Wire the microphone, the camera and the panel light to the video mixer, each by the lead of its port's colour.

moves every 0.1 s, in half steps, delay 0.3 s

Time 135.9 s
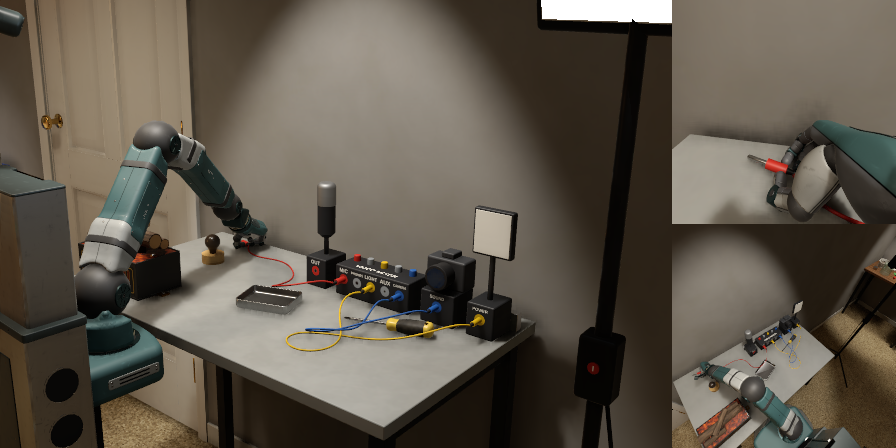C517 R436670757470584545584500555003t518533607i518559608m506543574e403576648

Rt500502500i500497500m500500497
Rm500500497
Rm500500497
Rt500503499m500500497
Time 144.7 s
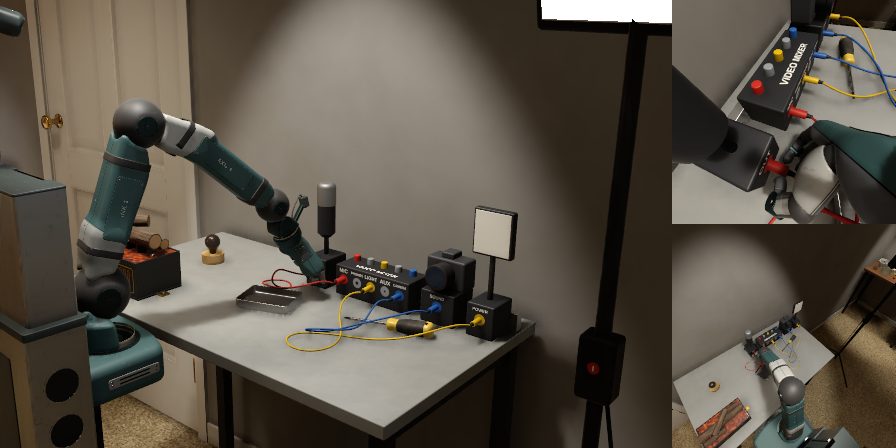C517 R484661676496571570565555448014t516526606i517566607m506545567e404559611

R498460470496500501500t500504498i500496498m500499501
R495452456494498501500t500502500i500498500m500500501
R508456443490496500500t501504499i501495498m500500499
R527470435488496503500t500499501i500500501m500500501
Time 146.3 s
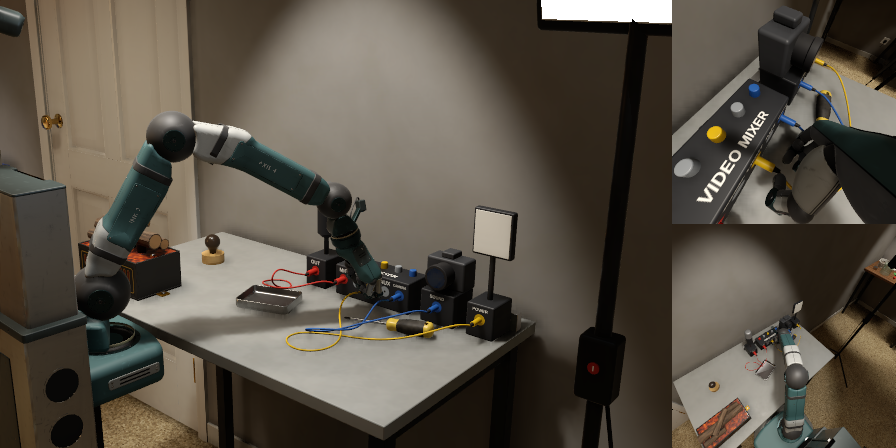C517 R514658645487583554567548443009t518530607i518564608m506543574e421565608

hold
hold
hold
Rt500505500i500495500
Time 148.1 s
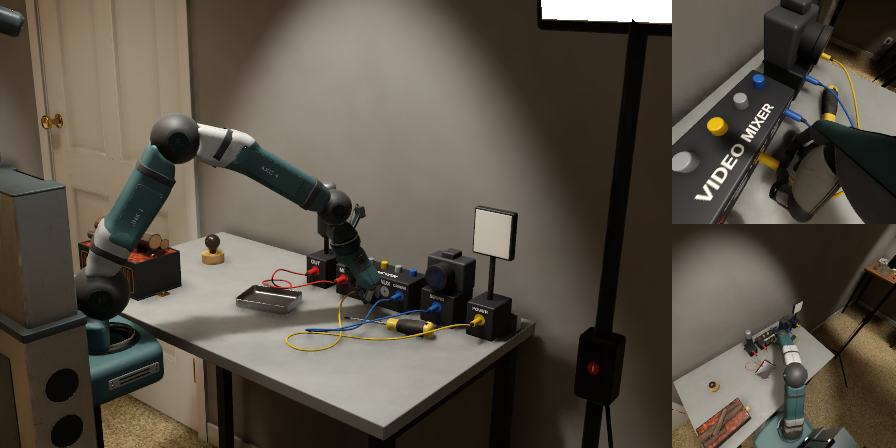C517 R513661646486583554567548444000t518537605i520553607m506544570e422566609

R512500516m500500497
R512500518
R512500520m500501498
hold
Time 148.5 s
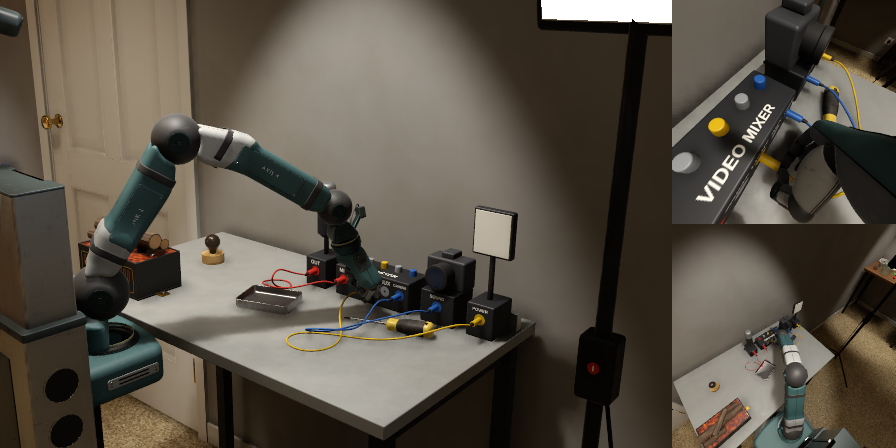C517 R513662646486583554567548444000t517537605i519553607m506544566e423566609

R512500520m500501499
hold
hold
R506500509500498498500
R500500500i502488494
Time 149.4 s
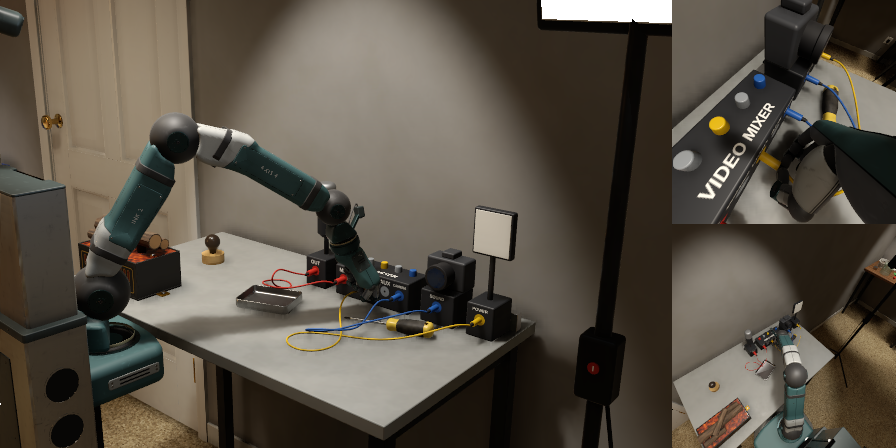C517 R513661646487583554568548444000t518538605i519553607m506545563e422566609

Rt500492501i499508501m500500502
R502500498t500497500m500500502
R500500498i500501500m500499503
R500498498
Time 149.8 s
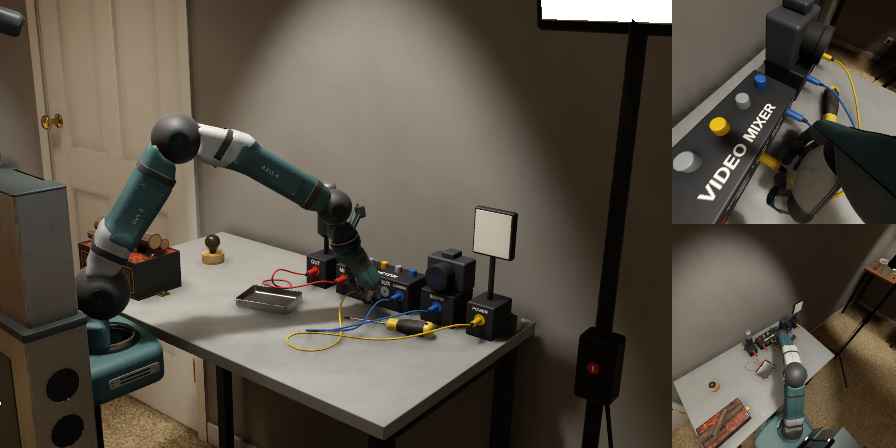C517 R513661646486583554567548444009t517530607i518564608m506544572e422566609

R501486494500502500500i500499500
R501472485500504500500t499494500i499505500
R492450473500504500500t498485505i498517506
R481434461500506500500t498482512i498520515
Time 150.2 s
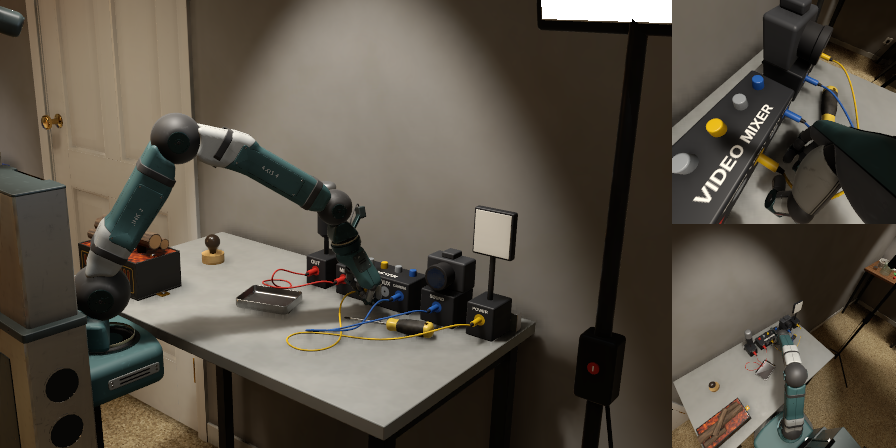C517 R513661645486583554567548443011t518529607i518566608m506543574e422566609

R472422453500508500500t499482515
R466416448500510500500i500507507
R462414447500510502500i500503502
R460416449500508502500i500502501
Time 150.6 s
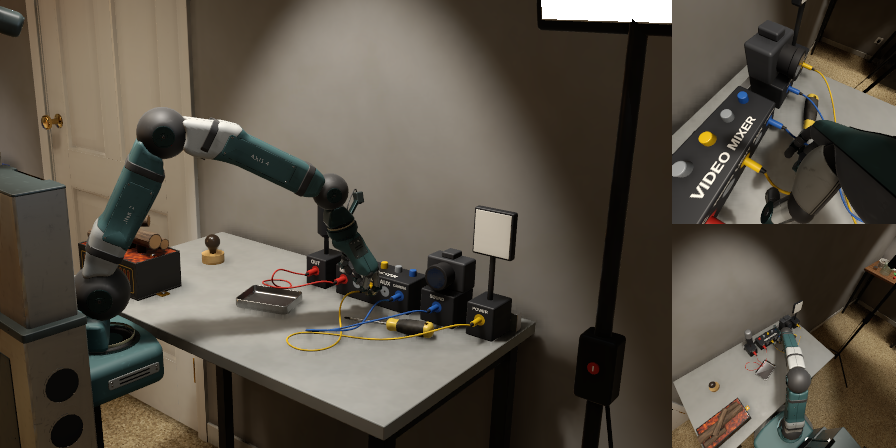C517 R511650639489583554565548440036t516513616i515584620m506543575e417563606

R464428457500508500500
R472444465500506500500
R485468479
hold
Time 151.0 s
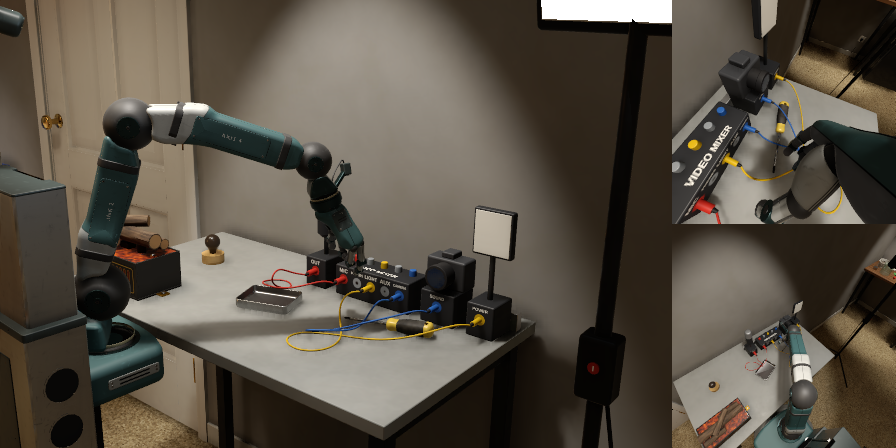C517 R503631628493583555560548436047t516505624i515589624m506543575e403558601

hold
hold
hold
hold
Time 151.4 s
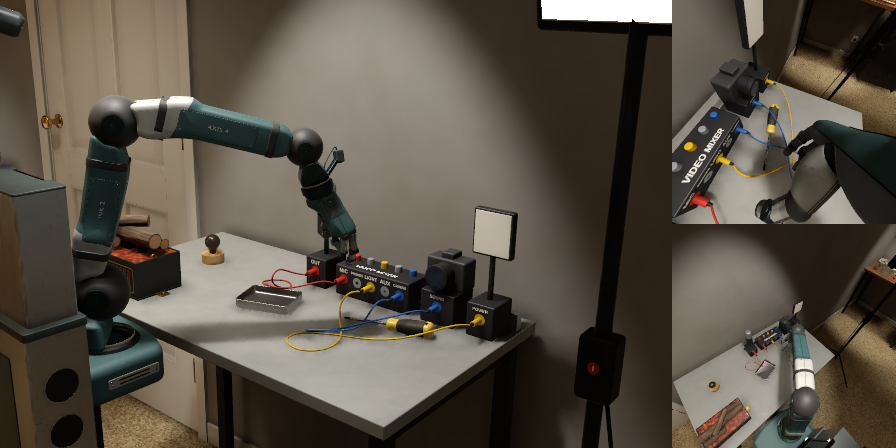C517 R500626624494583555559547435047t516504623i515589624m506543575e397557599

hold
hold
hold
hold
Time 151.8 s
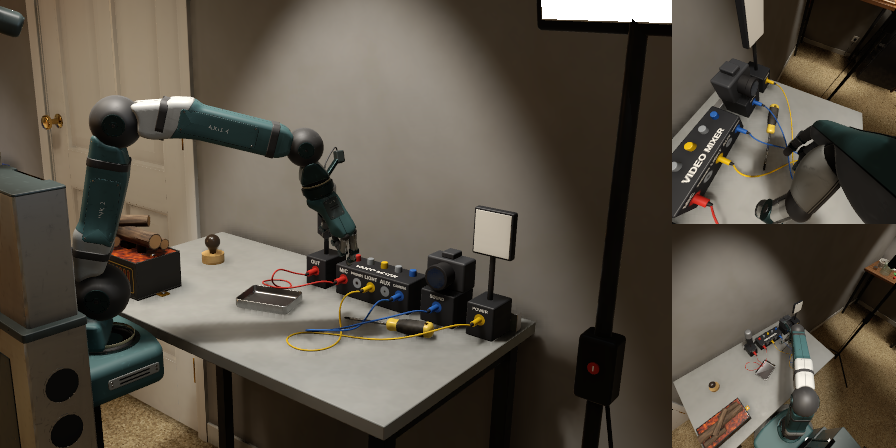C517 R500626624494583555559548435047t516504623i515589624m506543575e397557599

hold
hold
hold
hold
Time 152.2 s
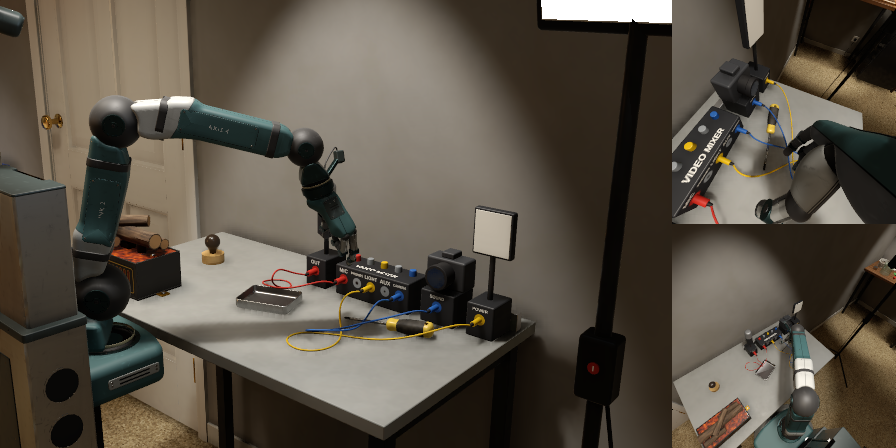C517 R500626624494583555559548435047t516504623i515589624m506543575e397557599

done
